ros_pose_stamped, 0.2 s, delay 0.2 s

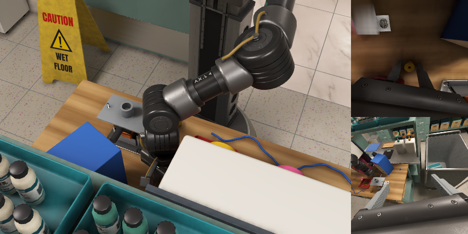R 443 -373 428, 74 34 -58, 42 -91 -1, 110. L 599 223 18, 0 1 -100, -11 -99 -1, 40. Camera 1029 536 972, -51 -33 -79, -54 84 -1
right_pose: {position: {x: 0.4429, y: -0.3727, z: 0.4281}, orientation: {x: -0.869, y: -0.188, z: -0.446, w: 0.101}}
right_gripper: {position: 0.1100}
left_pose: {position: {x: 0.5994, y: 0.2226, z: 0.0177}, orientation: {x: -0.998, y: 0.055, z: 0.000, w: 0.003}}
left_gripper: {position: 0.0397}

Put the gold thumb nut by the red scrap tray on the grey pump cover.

right_pose: {position: {x: 0.4426, y: -0.3726, z: 0.4281}, orientation: {x: -0.870, y: -0.187, z: -0.446, w: 0.100}}
left_pose: {position: {x: 0.5995, y: 0.2224, z: 0.0161}, orientation: {x: -0.998, y: 0.056, z: -0.001, w: 0.003}}
left_gripper: {position: 0.0127}
